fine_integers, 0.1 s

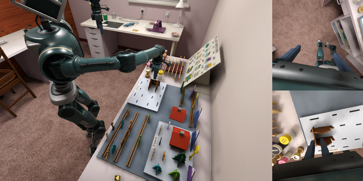R 599 -214 985, 0 0 -100, -68 -73 0, 19. L 338 244 1201, 0 0 -100, 0 -100 0, 110. Base. Camera 161 -849 1601, 29 64 -71, 91 -41 0
59873,-21395,98514,-29230,11506,-79,1943,33849,24420,120100,31414,13,7,11000,0,0,0

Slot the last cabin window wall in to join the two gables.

56563,-24358,99214,-29911,9424,34,1943,33818,24365,120086,31418,15,9,11000,-12,-10,-2
